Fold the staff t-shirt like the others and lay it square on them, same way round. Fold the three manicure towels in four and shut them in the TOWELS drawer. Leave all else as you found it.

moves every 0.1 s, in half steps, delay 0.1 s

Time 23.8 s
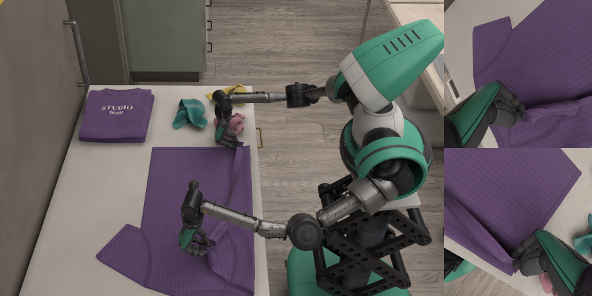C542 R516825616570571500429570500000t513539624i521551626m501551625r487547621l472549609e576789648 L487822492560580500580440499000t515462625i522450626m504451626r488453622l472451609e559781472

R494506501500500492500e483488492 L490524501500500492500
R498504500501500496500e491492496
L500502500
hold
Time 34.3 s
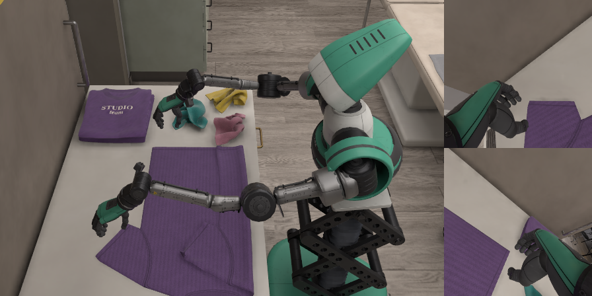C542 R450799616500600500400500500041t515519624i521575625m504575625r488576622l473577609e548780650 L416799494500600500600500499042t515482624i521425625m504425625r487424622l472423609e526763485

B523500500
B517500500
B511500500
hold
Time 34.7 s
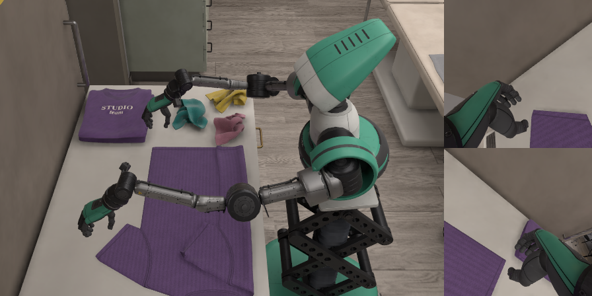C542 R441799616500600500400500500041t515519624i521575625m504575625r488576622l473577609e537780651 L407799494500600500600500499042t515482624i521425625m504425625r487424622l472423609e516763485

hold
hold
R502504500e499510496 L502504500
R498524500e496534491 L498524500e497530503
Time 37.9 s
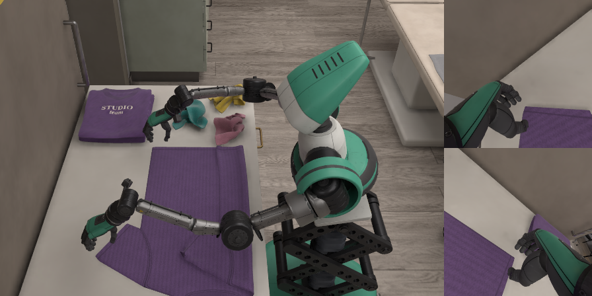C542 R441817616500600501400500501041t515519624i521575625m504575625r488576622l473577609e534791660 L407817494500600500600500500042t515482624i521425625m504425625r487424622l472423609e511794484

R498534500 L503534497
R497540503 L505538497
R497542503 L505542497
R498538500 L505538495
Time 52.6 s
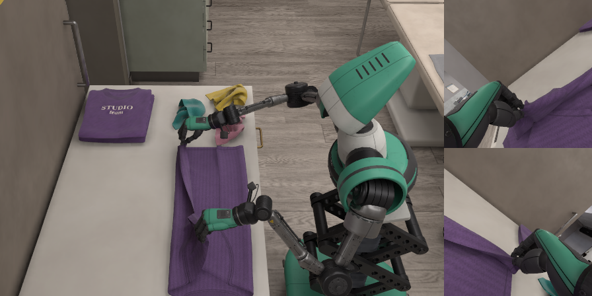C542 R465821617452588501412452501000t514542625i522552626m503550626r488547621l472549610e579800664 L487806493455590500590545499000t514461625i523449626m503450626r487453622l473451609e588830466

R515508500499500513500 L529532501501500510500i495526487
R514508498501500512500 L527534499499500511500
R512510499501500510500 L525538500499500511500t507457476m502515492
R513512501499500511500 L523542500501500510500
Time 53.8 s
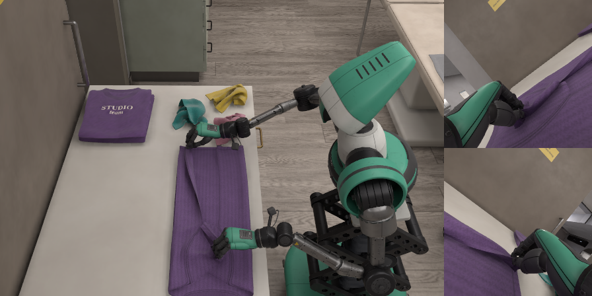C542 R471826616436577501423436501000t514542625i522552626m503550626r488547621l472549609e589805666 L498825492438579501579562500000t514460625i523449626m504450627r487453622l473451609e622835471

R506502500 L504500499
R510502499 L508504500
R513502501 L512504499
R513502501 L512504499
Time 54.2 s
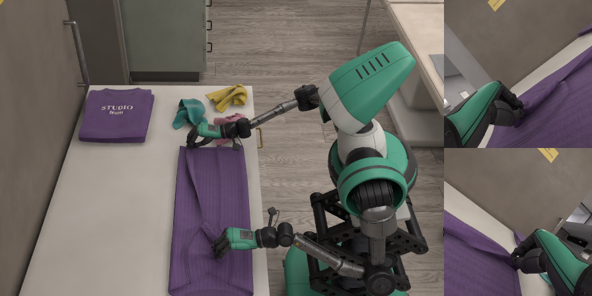C542 R472827616436576501424436501000t514542625i522552626m503550626r488547621l472549609e590805666 L499825492438579501579562500000t514460625i523449626m504450627r487453622l473451609e623835471

R510504499 L512504499
R510504499 L511504501
L506502500
L504500499500502500500
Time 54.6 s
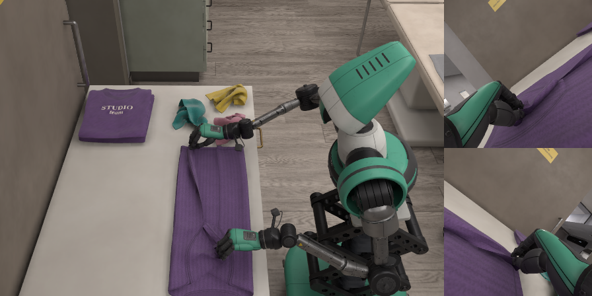C542 R474827616436576501424436501000t514542625i522552626m503550626r488547621l472549609e592805667 L501826492438579500579562500000t514460625i523449626m504450627r487453622l473451609e627834472

L502500500
hold
hold
hold
R502498500
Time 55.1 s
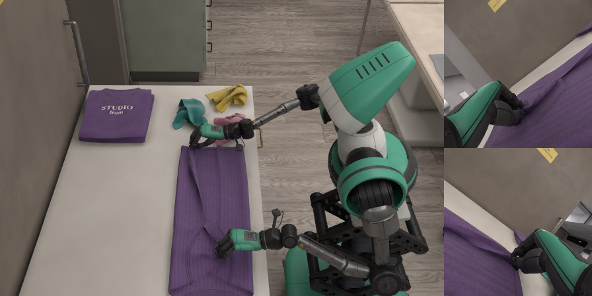C542 R474828616436576501424436501000t514542625i522552626m503550626r488547621l472549609e592805667 L502826492438579501579562499000t514460625i523449626m504450627r487453622l473451609e627834471

R502500501
R502500501
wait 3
Rt507539477i496476488m503487492r500501500l500501500 Lt507459477i496524488m501514492r500499500l499499500
Rt504523488i498488494m502497496r499507501l500505500 Lt504475488i497512494m500504495r499493500l499495500
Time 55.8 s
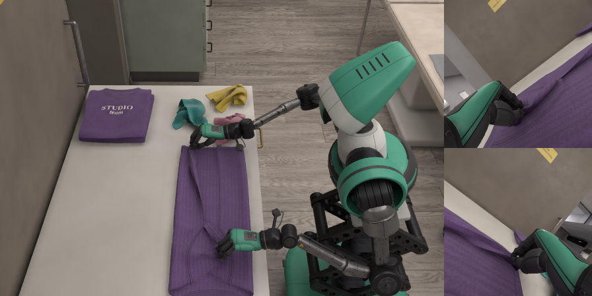C542 R475828616436576501424436501000t514542625i522552626m502550626r488547621l472549609e592805667 L502826492438579501579562499000t514460625i523449626m504450627r487453622l473451609e627834471

Rt502498498i499506499m501511500r499516501l499514501 Lt502500498i499492500m500488500r499482502l498488501
Rt501486500i499514500m501515499r500518500l500520500 Lt502513500i499486499m500490497r500482500l500482500
Rt501483501i499516499m501515499l500514500 Lt502516501i500485499m501486499
Rl501506499 Lt501515501
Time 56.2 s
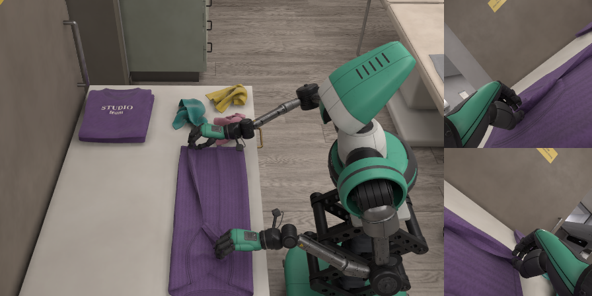C542 R475827616436576501424436501011t515535624i521561626m503562625r487563622l472565610e592805667 L502826492438579501579562499011t515465624i521439625m504440625r487436622l471436610e627834471

Rt500495500i500504499m501503500r500502500l501502499 Lt500505500i500496500m500495501l501497500
Ri500499500 Li500501500
Lt500499500
hold
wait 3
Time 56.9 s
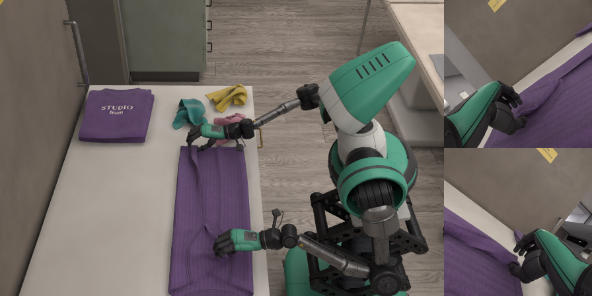C542 R475828616436576501424436501025t515526624i521567625m504567625r487567622l473569609e592805667 L502826492438579501579562499026t515474624i521433625m504433626r487433622l473431610e627834471

hold
R496498499499500494500 L496500501499500494500
R492498500499500488500 L494500500499500490500
R490498501499500482500 L490498501500500484500
R489500499500500477500 L490498501500500477500
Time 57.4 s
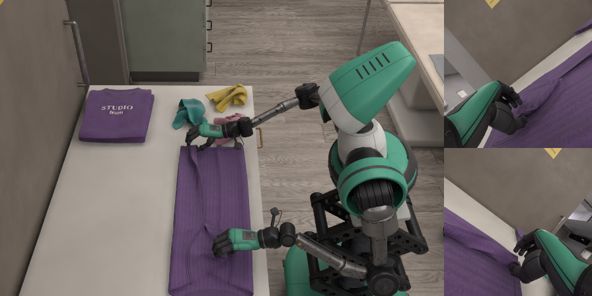C542 R474828616440580500420440501025t515526624i521567625m504567625r487567622l473569609e591804667 L501827492443582501582557499026t515474624i521433625m504433626r487433622l473431610e625834470

R487498499499500473500 L490498501500498475500
R489498499499500473500 L492500500500498475500
R492498500499498473500 L492500500500500475500
R494498500499498473500 L494500500500500475500
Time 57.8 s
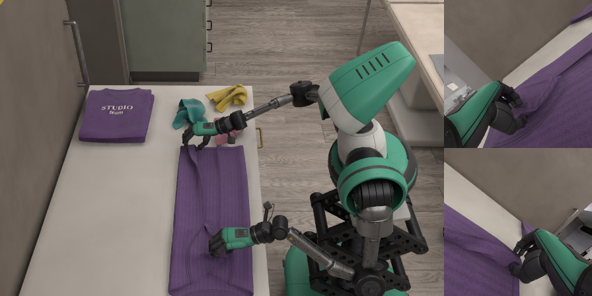C542 R472828616457590500410457501025t515526624i521567625m504567625r487567622l473569609e584800667 L500827492458591500591542499026t515474624i521433625m504433626r487433622l473431610e613834467

R496498499499500473500 L494500500500500475500
R496500499500500475500 L496500501500500475500
R494500500500500475500 L496500501500500475500
R496500501501500473500 L496500501500500475500
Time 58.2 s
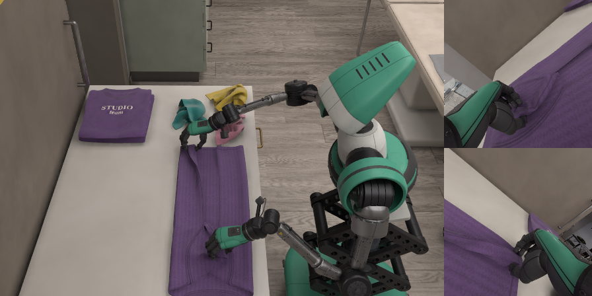C542 R472828616475597499403475501025t515526624i521567625m504567625r487567622l473569609e578798665 L499828493476597500597524499026t515474624i521433625m504433626r487433622l473431610e602833465

R498500500501500473500 L498500499500500475500
R500502500499500473500 L500500500500500475500
R504502499500500475500 L504502501500500475500
R508502498500500475500 L506502500502500475500
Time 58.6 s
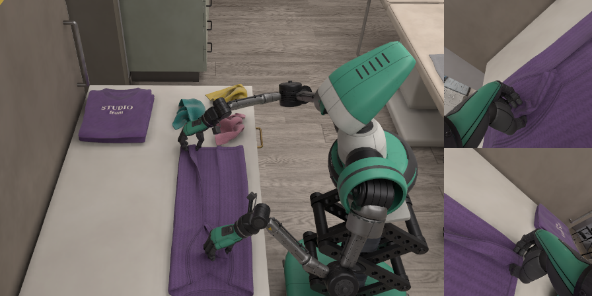C542 R472829616495600499400495501025t515526624i521567625m504567625r487567622l473569609e571797661 L500828493494600500600506499026t515474624i521433625m504433626r487433622l473431610e591831465

R510500499500500475500 L508500500500500475500
R510500499500500477500t500503500r500496500l500495500 L508500500500500475500
R513500501500500485500t501508499i500497500m500498500 L512500499
R518500499t501512497i500495499m500497499r500496500 L516500500
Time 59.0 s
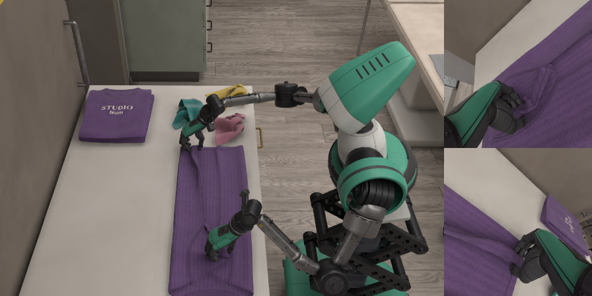C542 R475829616512599499401512501024t515528624i521567625m504567625r487565622l472567609e566795657 L502829493512599500599488499026t515474624i521433625m504433626r487433622l473431610e584828466

R523498500t501509498m500497499r500497500l500497500 L523500500
R525498500t500502500r500497500 L527498499500500500500
R527500499t499497501i500500501m500499500l500498500 L529498499
R529500501t499496501e520492520 L531500500
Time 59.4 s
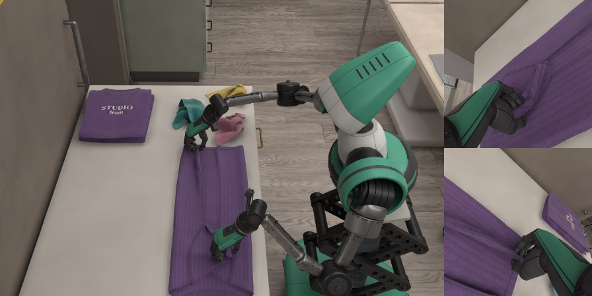C542 R480829616512599499401512501012t516536623i521562624m504564624r487561622l472563609e568795659 L507829492512599500599488499026t515474624i521433625m504433626r487433622l473431610e586829465

R533500502t499497501m500500501r500499500l500498500 L535500501
R535498499t500498501r500498500 L539498500
R537498499m500499501 L541498500
R537498501l500499500 L541500500
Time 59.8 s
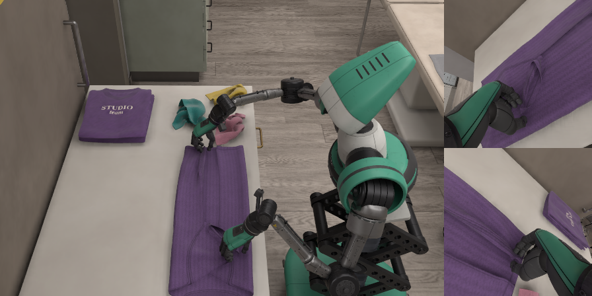C542 R487829616512599500401512501016t515532624i521563625m504564625r487559622l472561609e573794663 L515829492512599500599488499026t515474624i521433625m504433626r487433622l473431610e592830464

R533500500r500499500l500499500 L535500499
R525500500t500495500i500504500m500504500r500509500l500509500 L525500500
R515500500 L513500501
L504500501
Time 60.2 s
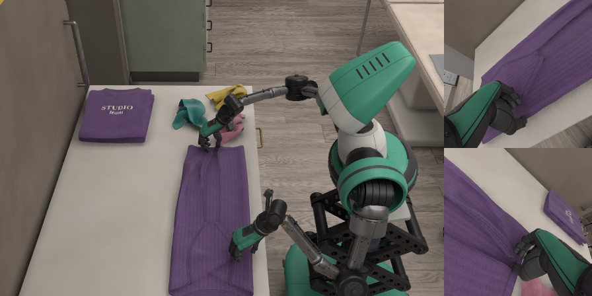C542 R493829616512599500401512501020t515530624i521565625m504565625r487563622l472565609e578793667 L521829492512599500599488499026t515474624i521433625m504433626r487433622l473431610e598831463

hold
hold
R500498500
R500490500 L500490500e500492498
R500474500e504492491 L502474500e501474496
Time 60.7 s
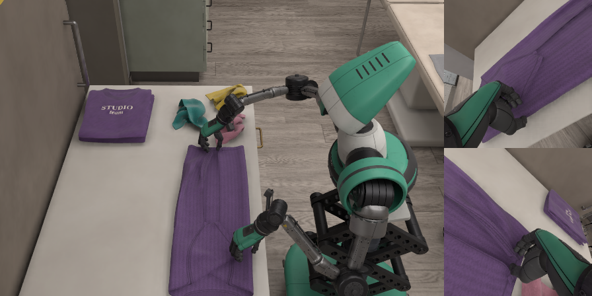C542 R493829616513599500401513501024t515527624i521567625m504567625r487567622l472570609e578793667 L521829492512599500599488499026t515474624i521433625m504433626r487433622l473431610e598831463

R500456500499500502500e509484485 L502458500e504454493
R502446500e508476483 L502448500500500502500e504444493
R502444501e506470482 L502444500e500444494
R502456500e504470484 L500454500e503448497
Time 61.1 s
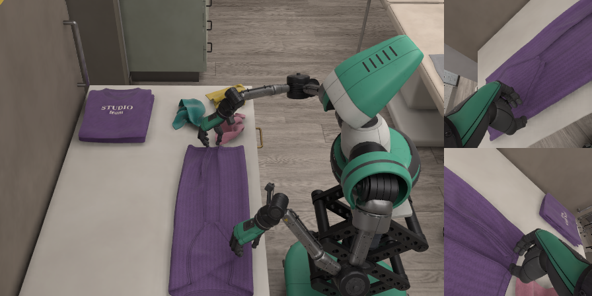C542 R493820616511599499401511500024t515527624i521567625m504567625r487567622l472570609e579789665 L521820492511599500599489499026t515474624i521433625m504433626r487433622l473431610e598823462

R500464500e507470486 L498462500e508452498
R500464500e507470486 L500464500e508452498
R502462500e504470484 L500460500e508452498
R502462500502502500500e504470484 L500460498e506452499
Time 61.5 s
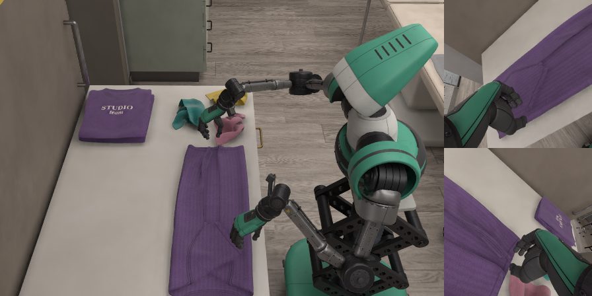C542 R493811616511599499401511500024t515527624i521567625m504567625r487567622l472570609e580783661 L521811492511599500599489499026t515474624i521433625m504433626r487433622l473431610e599812461

R500466500e504472483 L500464498500500498500e507452496
R500478500500500498500e508476482 L500476500e514454497
R500492500e506490484 L500492500e514470497
Re502502491
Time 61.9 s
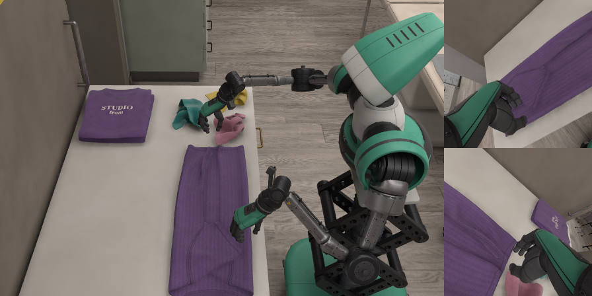C542 R493804616512599499401512501024t515527624i521567625m504567625r487567622l472570609e582777658 L521804492512599500599488499026t515474624i521433625m504433626r487433622l473431610e600802461

R500504500
hold
hold
hold
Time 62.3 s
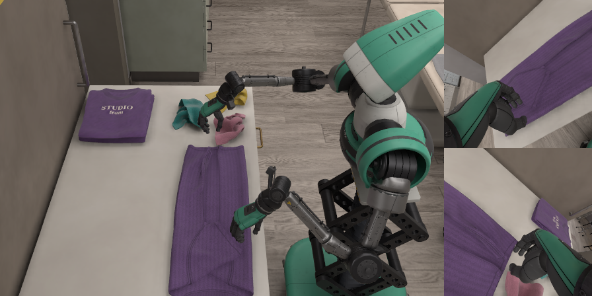C542 R493805616513599499401513501024t515527624i521567625m504567625r487567622l472570609e582777657 L521804492512599500599488499026t515474624i521433625m504433626r487433622l473431610e602801461

B503502507
B508505519
B514510534
B520514547
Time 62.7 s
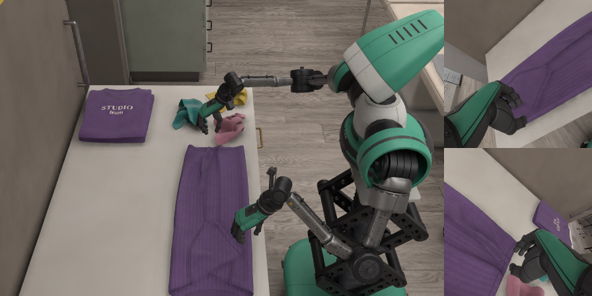C542 R491804613512599499401512498024t515527624i521567625m504567625r487567622l472570609e578777655 L522803489512599500599488502026t515474624i521433625m504433626r487433622l473431610e602801459

B524517558
B527519566
B529521571
B530522574
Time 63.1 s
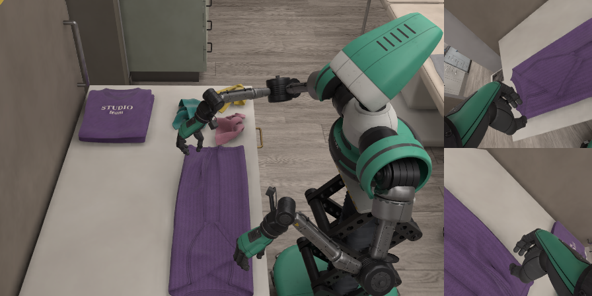C542 R473805581512599501402512482024t515527624i521567625m504567625r487567622l472570609e552777638 L523804465512599502598488518026t515474624i521433625m504433626r487433622l473431610e608801449

B530522573
B528521569
R502498500 B526519562
B522515553
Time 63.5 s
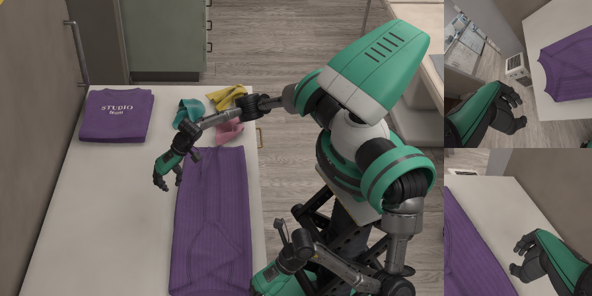C542 R457805537512599504408513462024t515527624i521567625m504567625r487567622l472570609e523777609 L532804434511599505592488538026t515474624i521433625m504433626r487433622l473431610e618801437

B516511540
B510507526
B505503512
hold
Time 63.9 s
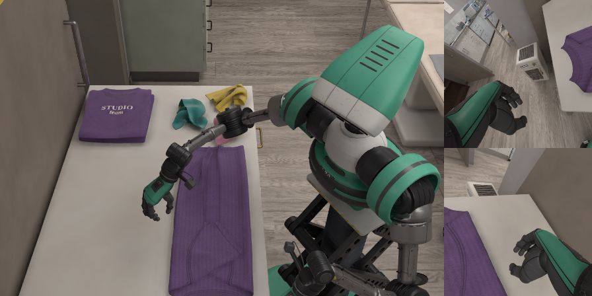C542 R453805510511599506414513451024t515527624i521567625m504567625r487567622l472570609e510777590 L540804417511599506586488549026t515474624i521433625m504433626r487433622l473431610e626801431

hold
hold
hold
hold
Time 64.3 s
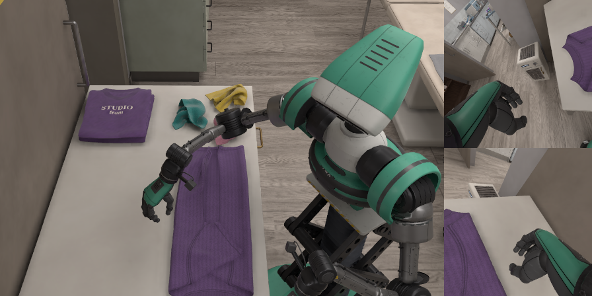C542 R453804510511599505414512450024t515527624i521567625m504567625r487567622l472570609e509777590 L541804417510599506586488550026t515474624i521433625m504433626r487433622l473431610e626801431

R501500496500496500500t500494501i500505500m500505500r500505500l500505500 L495500505500508500500t500505500i500495500m500495500r500494500l500494500
R502500491499492502500t500493501i500506500m500506500r500506500l500506500 L489498513500516502500t500506500i500493500m500494500r500493500l500493500
R502498485499488502500t500494500 L483498521501524504500
R503498479497486503500 L480500526499532504500
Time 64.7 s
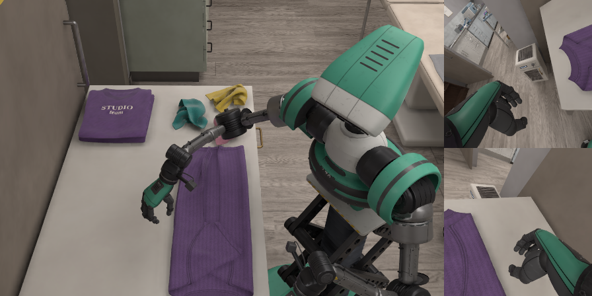C542 R453805508510599506416512448033t515523625i521571625m504571626r487571622l472574609e509777589 L540804418510599506589488545033t515477624i521429625m504429626r487428622l473426610e626801430

R504498476497484503500i500501500r500501500 L478502526499534504500
R507500478497482503500 L478500526501534504500
R505500478497482503500 L478500528501536506500
R504500476497484505500 L478500528501536506500
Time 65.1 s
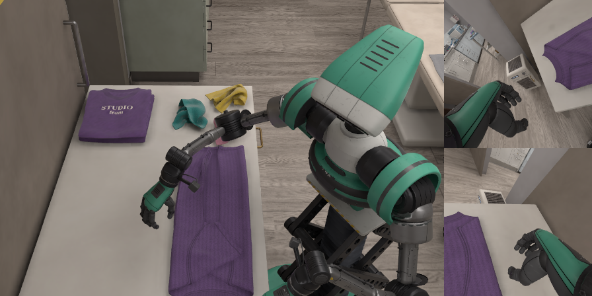C542 R454804504508600505422509438037t515521624i521573625m504573626r487574622l472576609e509778588 L535804424509600503597491522038t515479624i521426625m504427626r487426622l473424610e624800430

R504500476497484505500 L480500526501534504500
R506500476497482503500 L482502525501534504500
R506500474497482503500 L482502527500534506500
R506500474499484502500 L482502527500534506500
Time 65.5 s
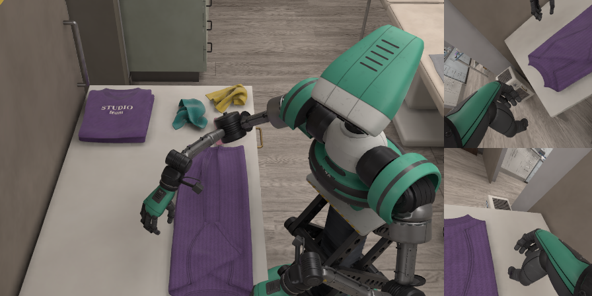C542 R455805499505600503431506428037t515521624i521573625m504573626r487574622l472576609e508778585 L530804430506600502600494496038t515479624i521426625m504427626r487426622l473424610e622800429

R506500474499484502500 L484502527501536504500
R506500476497482503500 L486502524501536504500
R506502476497482503500 L486502524501534504500
R506500474497484505500 L488502526501534504500
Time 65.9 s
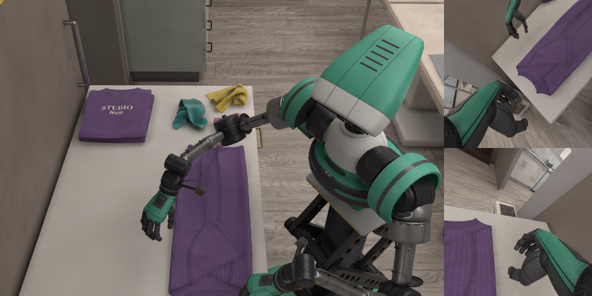C542 R456805493502600502440503420037t515521624i521573625m504573626r487574622l472576609e508779582 L527805435503600500595497470038t515479624i521426625m504427626r487426622l473424610e619799428

R508500473497484503500 L488500526501534504500
R508500473499482502500 L490502525501534504500
R505502472498482500500 L490502525500534502500
R507504471500482500500 L490504525500536500500
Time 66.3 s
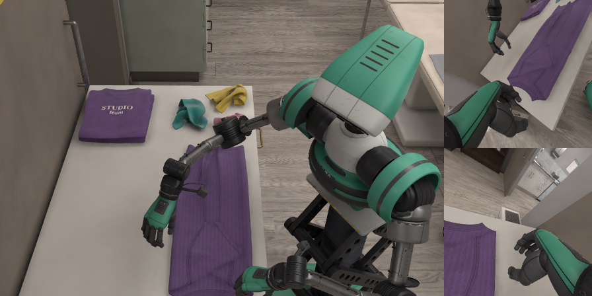C542 R457805487500600501451500413037t515521624i521573625m504573626r487574622l472576609e507779579 L524805441500600500585499447038t515479624i521426625m504427626r487426622l473424610e615798427

R507506471500484500500 L490504525500536500500
R507504471500484500500 L492506525502536500500
R507506471500482500500 L494506524502534501500
R509506471500482500500 L494506524500534502500
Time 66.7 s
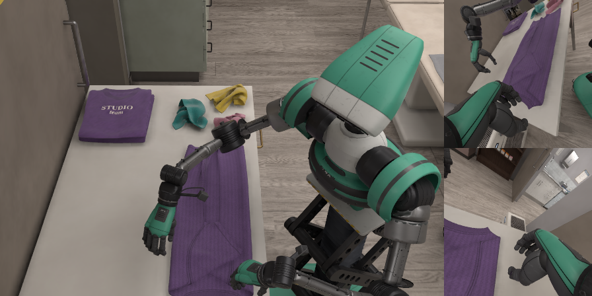C542 R459806481500600500462500407037t515521624i521573625m504573626r487574622l472576609e506779574 L522807446501600500567499426038t515479624i521426625m504427626r487426622l473424610e609797427

R509508469500482500500 L492508527500534500500
R509508469500482500500 L492508525500536500500
R509510469498482500500 L494510524500536500500
R509510469498482500500 L496510526500534500500
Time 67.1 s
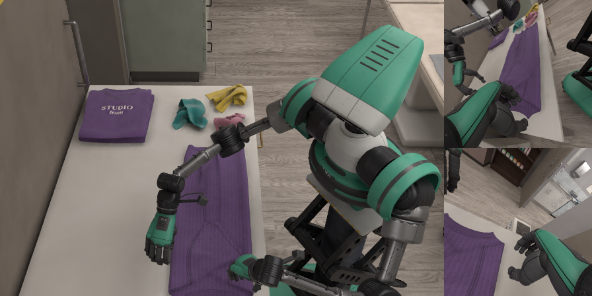C542 R460808474500600501475501403037t515521624i521573625m504573626r487574622l472576609e506779567 L520808451500600500546500411038t515479624i521426625m504427626r487426622l473424610e603795427

R510510468500482500500 L498510525500534500500
R510510468500484502500 L498508525500534500500
R510510468500484502500 L498510525500536500500e475482492
R509512469500484500500 L498510523500534500500e479476483
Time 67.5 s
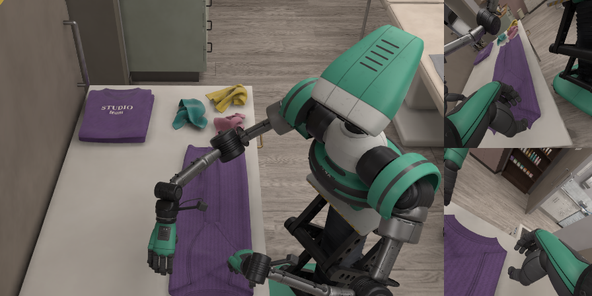C542 R462810468500600500488500401037t515521624i521573625m504573626r487574622l472576609e506778561 L520811457500600500521500402038t515479624i521426625m504427626r487426622l473424610e598794428

R508510473500486500500 L498510517500528500500e484478486
R505506480500490500500 L500506515502520500500e488486493
R504502491500494500500
hold
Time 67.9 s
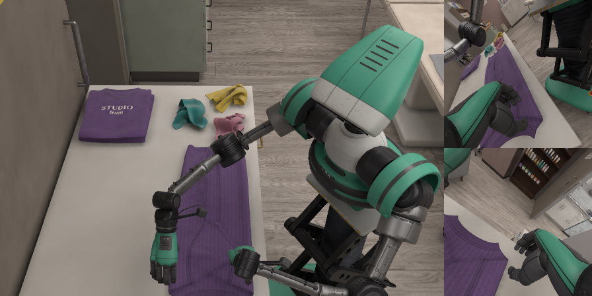C542 R463813462500600500498500400038t515521624i521573625m504573626r487574622l472576609e506777555 L519813461500600500500500400038t515479624i521426625m504427626r487426622l473424610e594789425

hold
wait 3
L500500502
L502500501
L502500501
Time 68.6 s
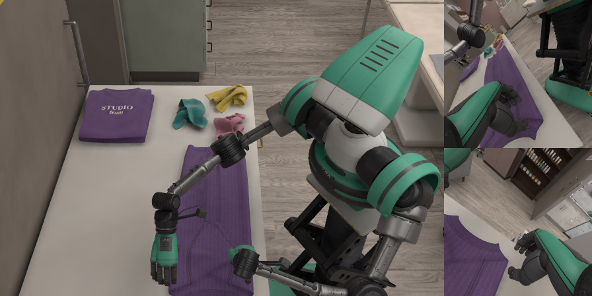C542 R464813462500600500499500400038t515521624i521573625m504573626r487574622l472576609e506777554 L519813461500600500500500400038t515479624i521426625m504427626r487426622l473424610e593789425

hold
hold
R500510500 L500510500
R502522501 L500522500
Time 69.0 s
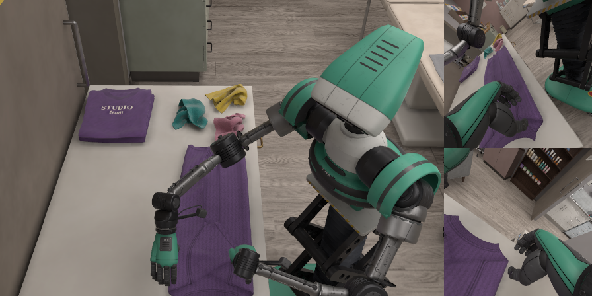C542 R464813462500600500499500400038t515521624i521573625m504573626r487574622l472576609e506777554 L520813461500600500500500400038t515479624i521426625m504427626r487426622l473424610e594789425

R505536503 L500536498
R505546503 L499546496499502502500
R502550501 L500550498
R503550503 L500548498
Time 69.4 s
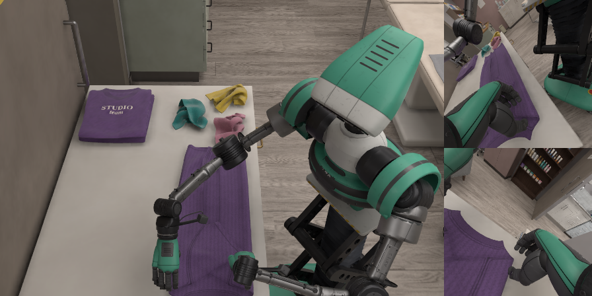C542 R464821462500600500499500400038t515521624i521573625m504573626r487574622l472576609e507779555 L519821461500600500499500400038t515479624i521426625m504427626r487426622l473424610e595791426

R503540503 L500540498
R502528501 L500528500
R502514500 L500514500
L500504500
